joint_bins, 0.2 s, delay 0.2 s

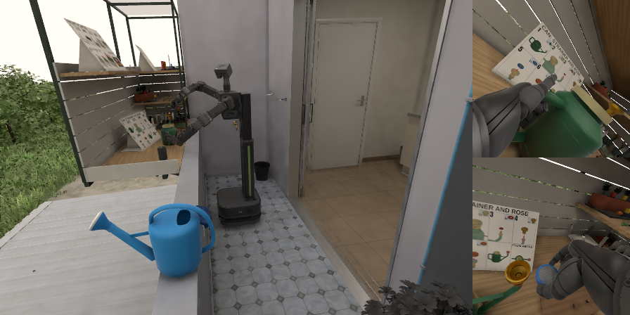R joints 120 44 -110 114 66 -71 120, 561 -133 271, 26 37 -89, 82 -58 0, 24, tips 14 14 105, 13 65 105, 6 37 57, -8 34 51, -18 34 46. L joints 72 51 -111 74 44 47 123, 584 181 99, -4 -100 1, -100 4 -1, 0, tips 57 -79 67, 19 -36 49, 4 -35 44, -10 -35 44, -24 -39 53. Torso joints 787. Base. Camera 263 2242 594, -11 -93 -34, -99 13 -5

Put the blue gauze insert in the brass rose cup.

125 120 129 121 127 129 130 31 128 128 128 128 129 128 128 128 128 128 128 128 128 128 128 128 128 128 128 128 128 128 0 128 128 128 128 128 128 128 128 128 128 128 128 128 128 128 128 128 128 128
